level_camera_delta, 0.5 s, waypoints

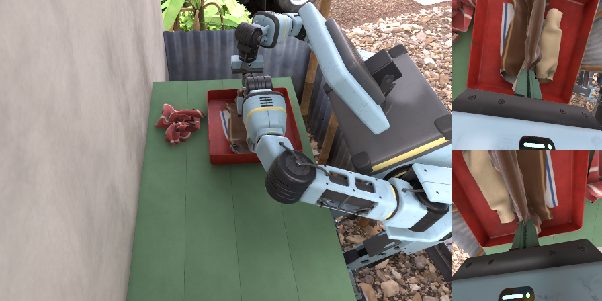R 76 853 1111, -1 100 -8, -100 -1 -6, 3. L 91 840 919, -1 92 39, 100 -1 6, 3. Base. Camera 974, 0 73 68, 100 0 0

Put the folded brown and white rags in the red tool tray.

R461549497504500479497 L457554495512499481497 B500500500
